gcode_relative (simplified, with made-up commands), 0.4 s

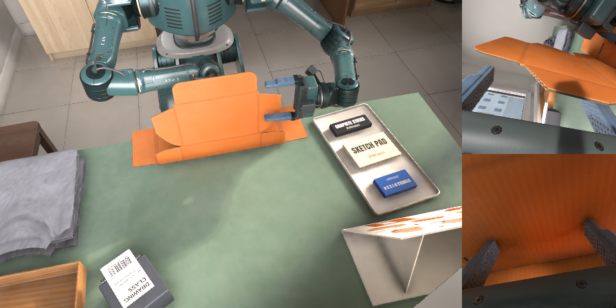R 401 9 757, 31 0 -95, 1 100 0, 110. L 485 150 941, -8 -100 -1, 0 1 -100, 110. Base. Camera 1171 -48 1617, -62 8 -78, 18 98 -5

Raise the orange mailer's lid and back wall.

T2 G91 G1 X-12.7 Y-0.6 Z1.3 A0.3 B0.0 C-0.1 S110.0
